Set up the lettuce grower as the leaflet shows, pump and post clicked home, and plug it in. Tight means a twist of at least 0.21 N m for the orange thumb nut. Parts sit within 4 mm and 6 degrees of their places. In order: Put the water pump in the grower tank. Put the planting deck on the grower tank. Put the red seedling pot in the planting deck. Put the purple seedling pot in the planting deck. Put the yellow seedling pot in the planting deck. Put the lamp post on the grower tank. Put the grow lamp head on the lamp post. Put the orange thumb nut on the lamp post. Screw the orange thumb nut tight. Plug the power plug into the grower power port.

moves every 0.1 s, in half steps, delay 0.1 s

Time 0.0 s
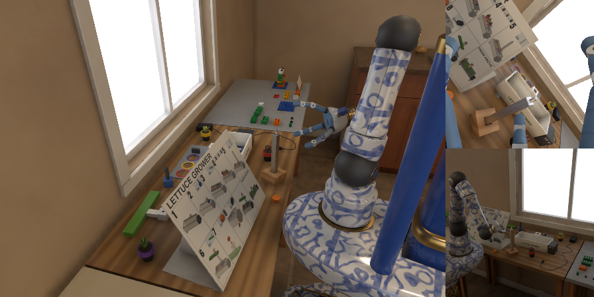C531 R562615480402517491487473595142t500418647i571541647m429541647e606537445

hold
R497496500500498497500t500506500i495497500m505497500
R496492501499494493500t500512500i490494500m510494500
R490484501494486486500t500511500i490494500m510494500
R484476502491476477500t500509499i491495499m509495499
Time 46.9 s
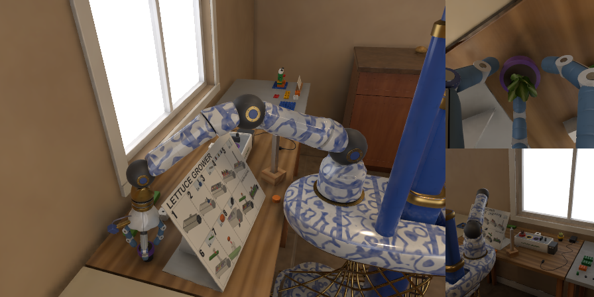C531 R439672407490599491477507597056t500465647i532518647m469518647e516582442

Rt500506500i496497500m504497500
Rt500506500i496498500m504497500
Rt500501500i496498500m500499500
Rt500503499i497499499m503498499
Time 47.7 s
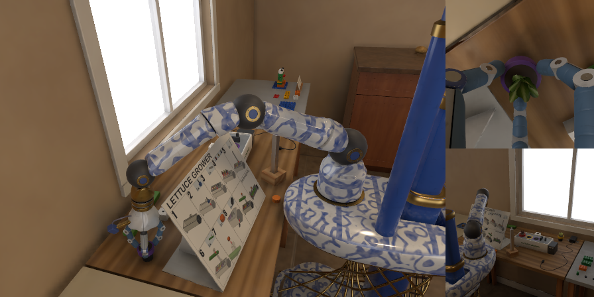C531 R439672407490599491477507597044t500472646i526516646m473516646e516582442

R500496500i487492495
R500486500
R500470500
R500446500
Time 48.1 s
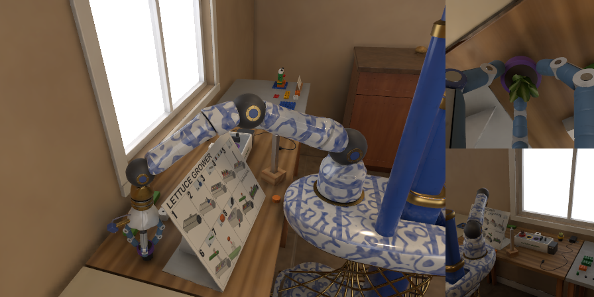C531 R439670407490599491477507597044t500472646i526515646m473516646e516581442

R501422502
R500420500
R500438500
R500466500
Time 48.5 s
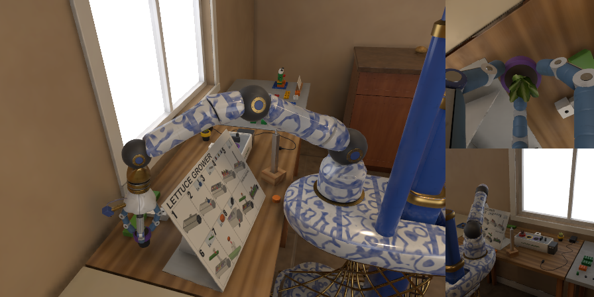C531 R439656408489599491477507597044t500472646i526515646m473516646e519576442

R500484500
hold
hold
hold
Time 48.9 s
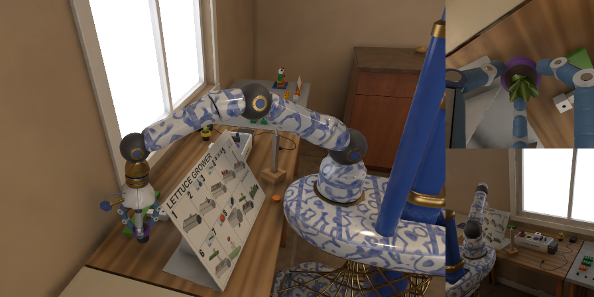C531 R439652407490599491477507597044t500472646i526515646m473516646e520575442

B500497500
B500487500
B500473499
B499460498
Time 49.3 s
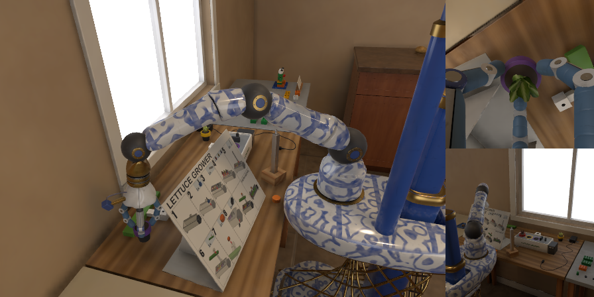C531 R440653410490599491477506597044t500472646i526515646m473516646e520575444

B499450498
B499444498
B499443498
B499446498
